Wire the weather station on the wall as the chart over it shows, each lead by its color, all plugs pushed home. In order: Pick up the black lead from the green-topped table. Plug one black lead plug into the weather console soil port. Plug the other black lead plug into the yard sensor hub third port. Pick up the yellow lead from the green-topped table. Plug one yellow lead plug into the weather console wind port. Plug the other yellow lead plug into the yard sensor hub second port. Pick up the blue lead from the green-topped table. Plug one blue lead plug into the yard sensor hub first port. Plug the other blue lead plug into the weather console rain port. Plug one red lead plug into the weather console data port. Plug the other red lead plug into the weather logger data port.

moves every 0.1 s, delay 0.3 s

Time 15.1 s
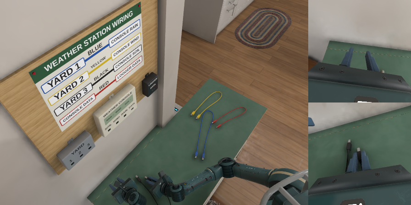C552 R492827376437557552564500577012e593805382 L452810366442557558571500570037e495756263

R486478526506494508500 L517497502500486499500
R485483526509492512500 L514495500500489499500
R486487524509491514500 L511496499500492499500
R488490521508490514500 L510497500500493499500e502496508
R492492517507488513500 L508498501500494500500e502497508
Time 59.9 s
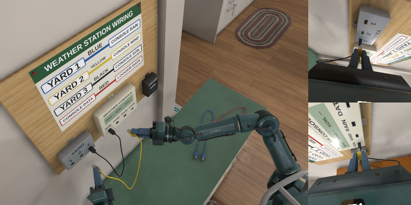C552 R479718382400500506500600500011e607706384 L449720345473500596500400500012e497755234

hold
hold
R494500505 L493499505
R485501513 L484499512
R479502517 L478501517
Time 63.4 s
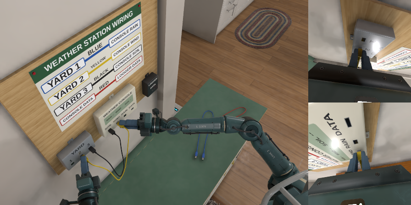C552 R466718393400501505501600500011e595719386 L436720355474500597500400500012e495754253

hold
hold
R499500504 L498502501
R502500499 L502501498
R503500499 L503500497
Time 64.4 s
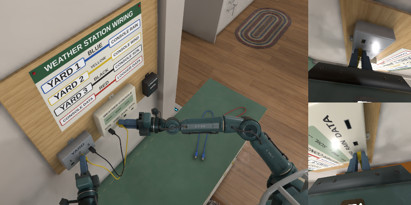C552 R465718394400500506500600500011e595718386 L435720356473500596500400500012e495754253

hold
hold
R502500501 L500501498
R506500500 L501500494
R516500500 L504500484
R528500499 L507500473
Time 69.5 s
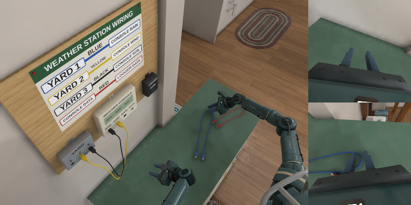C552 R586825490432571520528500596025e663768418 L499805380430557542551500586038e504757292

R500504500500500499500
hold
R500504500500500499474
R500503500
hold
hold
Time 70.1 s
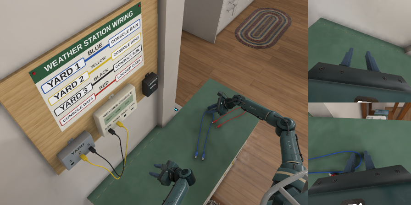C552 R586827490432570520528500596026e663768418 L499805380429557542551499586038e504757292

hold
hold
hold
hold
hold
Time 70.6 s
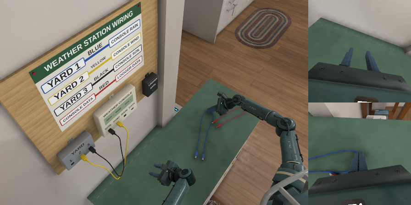C552 R586827489432571520528500596001e663768418 L499805380429557542551499586038e504757292

hold
R499480498
R498458495500499500500
R497446493
R497447492500499500500
R495450487
R493453480501501501500
R492454475501502501500
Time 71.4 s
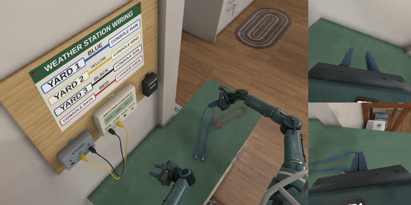C552 R585809487432571519527500596001e667763417 L499805380429557542551499586038e504757292

R492455474500503501500
R491456473500503501500
R491458471500503500500
R490461468500504500500
R489464465500505501500
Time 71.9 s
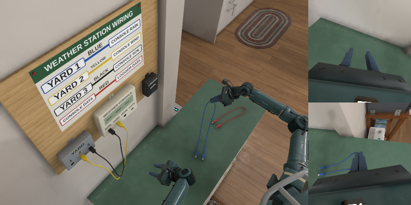C552 R582784475432570522530500595000e675757414 L499805380429557542551500586038e504757292

R488466464499505501500e500491499
R488465464499504500500e497487500
R488465463500504500500
R489465463500505500500
R489463466500508500500
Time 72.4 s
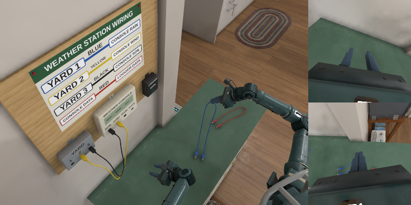C552 R576763456433569527538500592000e677753413 L499805380429557542551500586038e504756292

R490460470500510500500
R491458472500511500500
R489460472500511500500
R480471474499512500500e470469498
R470483476499512500500e464468496
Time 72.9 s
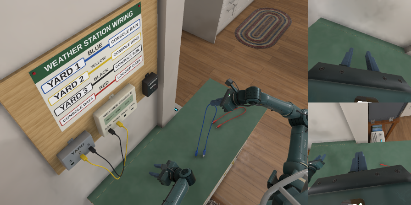C552 R570742438438569537551500586000e670744415 L499805380429557542551500586038e504756292

R461492478499512499500
R456498479499512499500
R454501480499512499500
R454501480499512499500
R453502479499512499500
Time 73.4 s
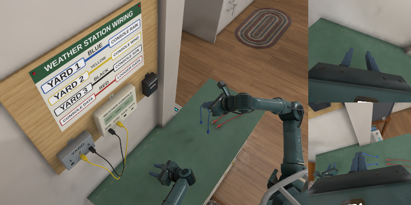C552 R555731424449571549569500572000e651728413 L499805380429557542551500586038e504756292

R454504478499512499500
R456507478499511499500e448489471
R456508478498510499500
R455509477498510500500
R456511478498510500500
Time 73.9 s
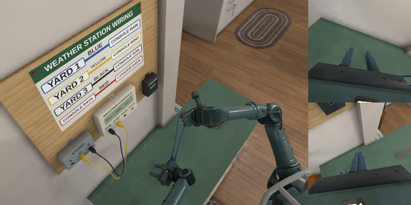C552 R530732412463573557584500554000e621718404 L499805380429557542551500586038e504756292

R461513481498511499500
R468516486498512499500
R480523493497514499500
R493528499495516499500
R514523498495515499500
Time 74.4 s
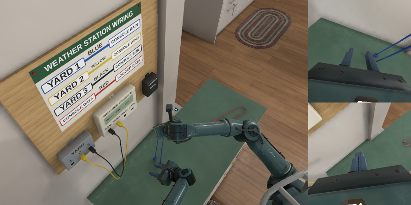C552 R507738401477577560593500536000e592719383 L499805380429557542551500586038e504757292

R533515494496512500500
R546508491497510500500e532485535
R552507489497510500500e538477528
R552512488496507500500e542473522
R551519489495504499500e541479521
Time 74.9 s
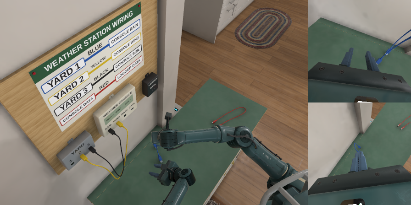C552 R513750398494582557599500510000e586724379 L499805380430557542551499586038e504757292

R549521489495502499500e536493525
R548523489496502499500e533503526
R547526489496501499500
R543528490495500500500
R541532490494499500500
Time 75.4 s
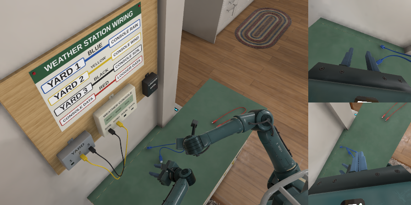C552 R540759392499585552600500501000e607714393 L499805380430557542551499586038e504756292

R540535491494499499500
R538538491495499499500
R535539491495498499500
R531542492495498499500
R528545493494499500500e515519514
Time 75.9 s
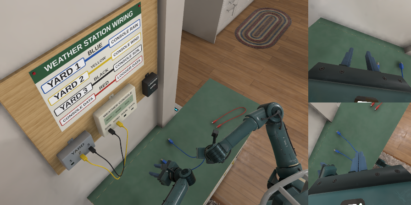C552 R563776387499589545600500501000e623719405 L499805380430557542551499586038e504757292

R525545494494499500500e513520512
R524546494494499499500e511523512
R519549495494498499500e506527511
R514551497494498500500e504527510
R511551497494499500500
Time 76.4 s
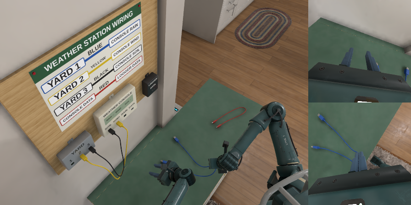C552 R579800383498593536600500504000e631730413 L499805380430557542551499586038e504756292

R510547497495499500526
R507529498497499500500
R502509499
hold
hold
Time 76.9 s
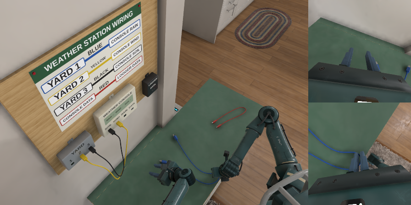C552 R586827382498596527600500506010e633745418 L499805380430557542551499586038e504757292

hold
hold
R500500500
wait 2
R495482510500499500512 L503503508501499502500
R489466521501496500500 L506507515503497505500
R482471532503492501500 L506510518504496505500
R477484540506487503500e516493499 L503510518503495504500
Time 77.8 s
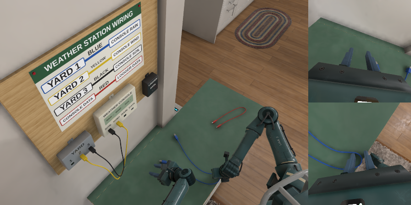C552 R586827382498596526600500507026e633747419 L499805380430557542551500586038e504757292

R474493545508486505500 L503511517502494502500
R474497547509487506500 L506510515502494501500
R476499546510487506500 L508508513501494500500
R476499546511488507500e509505501 L509507512501494499500
R477498547512489508500e510504501 L511506511500494498500
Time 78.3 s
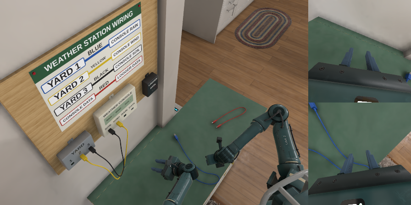C552 R575816400489594533597503524038e643742418 L501810389422550538543498590038e512762303

R477497547512489508500e509506501 L512504511499494498500
R478497547512489508500e506507501 L514503510499494498500
R478497547513490507500e505512502 L515503510498494497500
R479497548514492507500e503517503 L514504510498495497500
R479496549515493506500e497513502 L514507509497495497500
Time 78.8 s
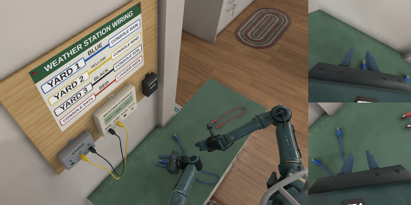C552 R562814425469583546588508546038e648745419 L507814396419551529532497595038e522767313

R479494548516494506500e490507501 L511512507498496497500
R480493543515495505500 L508517505499497498500
R487496526509497503500 L504511503499499499500
R495499508
R499500500501500501500 L500500500500500500500
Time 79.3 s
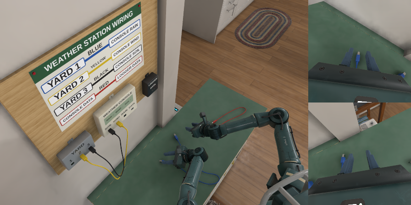C552 R551812452452564560580503560038e647751420 L514817401420557519523500597038e534770321

hold
hold
L497505500
L495511499
L496514499
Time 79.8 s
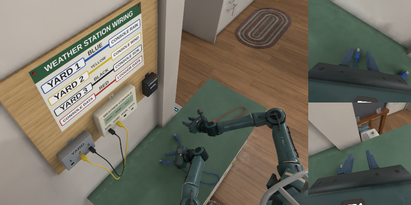C552 R547811459449558564578500563038e645752420 L515820402420558517521500598038e537772322

L499514500
L501513500
L501511499
L500506500
hold
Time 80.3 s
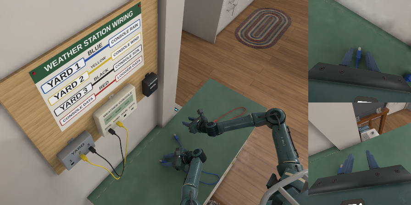C552 R547811459449558564578500563038e645752420 L514826402420558517521500598038e537775322

hold
L500502500500500500463
hold
hold
L499502499499500499500
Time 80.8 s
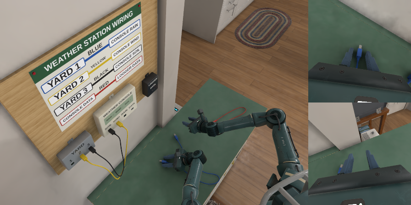C552 R547811459449557564578500563038e645752420 L514828401420557518521500598038e538776322

hold
hold
R493503492500504500500 L492488500499504500500
R486506484500508500500 L485475502499509500500
R484505481500508500500 L481475505500514499500
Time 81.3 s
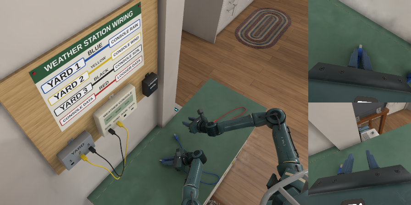C552 R547811459449558564578500563038e645752420 L514828402420557518522500598012e538776322

R487504483500507500500 L481484506500517500500
R487504484500507500500 L479491507501518500500
R487504484500507500500e474500496 L477495507501519500500
R488505485500507500500e474500495 L475498507500519500500
R489506486500506500500 L475499507500518500500
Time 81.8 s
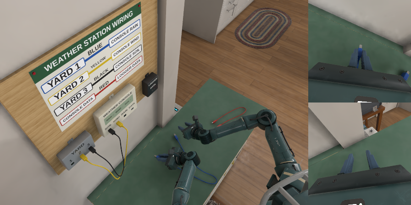C552 R541813451457558570585500552038e635754420 L506819404426557535543500590012e526770316

R490508487500506500500 L475500506500518500500
R491509489500506500500 L476499506500519500500
R493512491500506500500 L476498506500519500500
R495513493500504500500 L479497505500517500500
R498508497500502500500 L488497503500511500500
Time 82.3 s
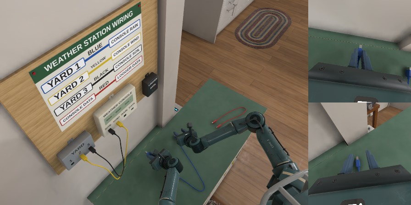C552 R535816443466558574591500541038e622755417 L492818407443558559572500570012e513767304

R499502499
R500500500
hold
R500502500
R499510499500496500500
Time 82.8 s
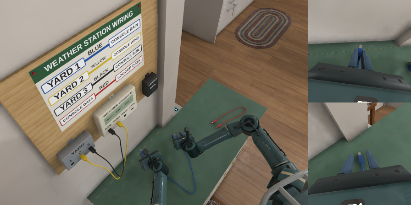C552 R533820441470558576593500536038e615758415 L485817409456557569585500553012e509766298

R499518499500493500500
R500517499
R500511499
R499506500
hold
hold
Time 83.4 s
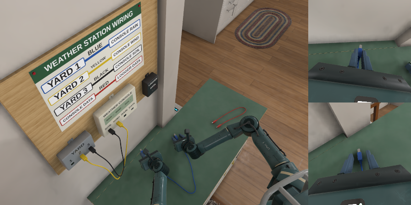C552 R533826441466558574591500542038e616761416 L485817409456557569584500554012e509766298

R500503500500500500462
hold
hold
R501502501
hold
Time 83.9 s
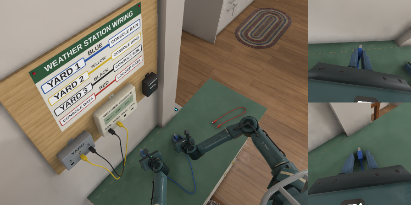C552 R532827440465557575591501542030e616762415 L485817409456557569584500554012e509766298

hold
L500500500
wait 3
R500486497e500489500 L505483487e490485486
R498471492499500500500e502481500 L510465473501500499500e480474471
R494465487496499504500e506483502 L510459467506499495500e479478461
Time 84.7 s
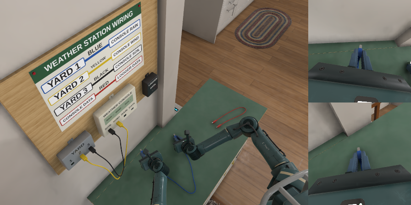C552 R532827440465557574591501542011e616762416 L485817409456557569584500554012e509766298

R491472486493497509500e511488503 L507463468510498490500e480486458
R488475486492496511500 L504465468512498488500e483492456
R486474485491496512500 L502463466514498488500e485496452
R484473483490496512500 L500462464514497487500e488498451
R483472483490496513500 L498461463514497487500e492496451
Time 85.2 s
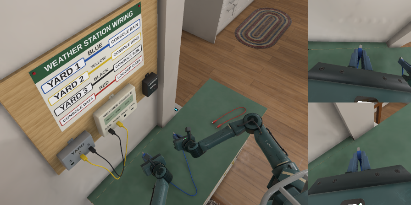C552 R530815435460559570589509544011e619755416 L489801396459555573583490554012e500757283

R481473482490496513500 L496463462514497487500e495498449
R480470482490496513500 L493462462513497487500e499498452
R478467480489496514500 L490463463513497487500e502498453
R478466480489496514500 L487464464512497487500e505498455
R478462480489495514500 L484465466512497487500e507498460
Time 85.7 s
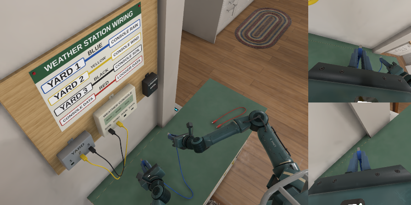C552 R521800426441559556581537546011e623752417 L489781377466543584574457552012e495755256

R478460479489495514500 L482467467512497487500e509497463
R478457479489496515500 L480468470511497487500
R480457479489496515500 L478469473510497487500
R481455478489496514500e494494497 L475468475510498487500
R482453478489496514500e492492496 L472470477510498488500
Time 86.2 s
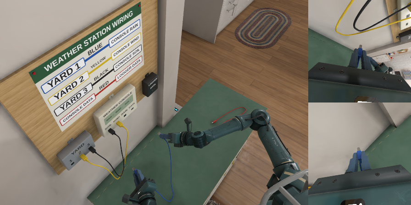C552 R509780415423550538563566541011e623749417 L482761357470530591557429542012e498754233

R483451478489496514500e492493496 L470470480510498488500
R484451479489496514500e491495496 L469470483510498487500
R484449480489496515500e489495495 L468469484510499487500
R485450480489496515500e488495494 L467469485511499487500
R486452482489496514500 L467470488511499487500
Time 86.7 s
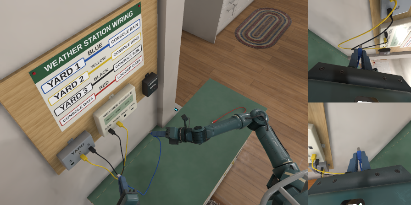C552 R499755403409534523540587528011e619746415 L467744344472520594536411529012e502753222

R486454485489496514500 L469470491511499487500
R485459491488496514500 L472472495512499487500
R485466496489496513500e486503494 L476475497511499487500
R491481499493497508500 L486485499507499492500
R498494499 L496495500
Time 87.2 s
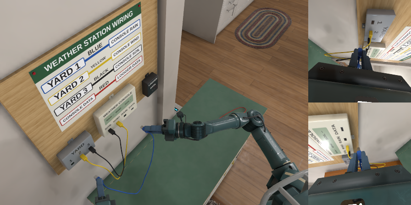C552 R491727392401512511513599510011e612744412 L449727337474507596512401511012e500754225

hold
hold
hold
hold
hold
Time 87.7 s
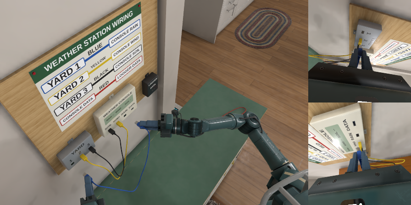C552 R487718391400500506500600500011e608745410 L443720336473500596500400500012e499753229

hold
hold
hold
hold
hold
